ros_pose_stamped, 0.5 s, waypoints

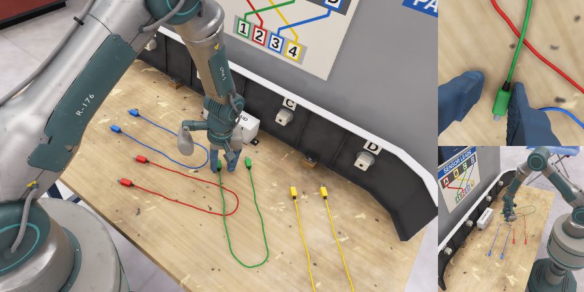R 538 -48 832, 1 0 -100, -66 75 -1, 33. Base. Camera 27 -359 1594, 57 35 -75, 60 -80 9
pose: {position: {x: 0.5375, y: -0.0479, z: 0.8325}, orientation: {x: -0.355, y: 0.935, z: -0.002, w: 0.004}}
gripper: {position: 0.0326}
base: {forward: 0.0000, left: 0.0000, turn_left: 0.000}

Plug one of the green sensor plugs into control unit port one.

pose: {position: {x: 0.5370, y: -0.0483, z: 0.8309}, orientation: {x: -0.355, y: 0.935, z: -0.002, w: 0.004}}
gripper: {position: 0.0028}
base: {forward: 0.0002, left: 0.0002, turn_left: 0.000}
